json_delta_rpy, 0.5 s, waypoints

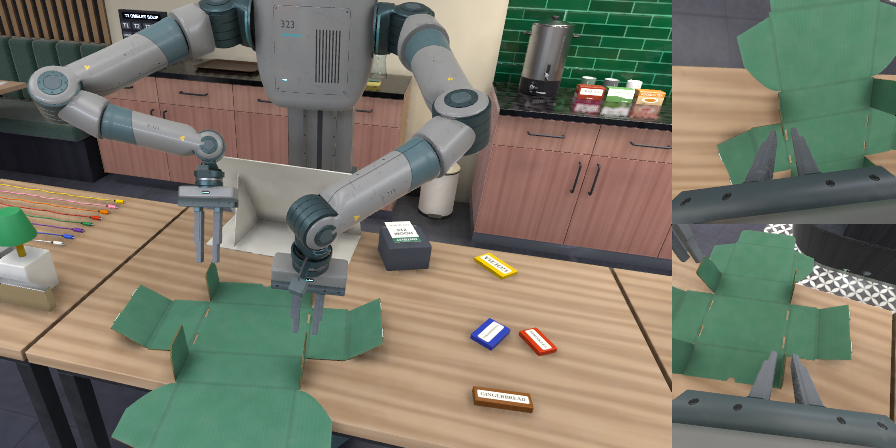R 452 -192 114, 46 6 -89, 6 -100 -3, 26. L 648 72 111, -17 -7 -98, 6 -100 6, 26. Base. Camera 1335 182 724, -87 -7 -48, -11 99 4

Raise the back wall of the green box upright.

{"right": {"position": {"x": 0.2, "y": -2.0, "z": -50.0}, "rotation": {"roll": -0.1, "pitch": 0.1, "yaw": -0.1}}, "left": {"position": {"x": -2.0, "y": -0.2, "z": -46.0}}, "base": {"forward": -0.2, "left": 0.4, "turn_left": 0.0}}
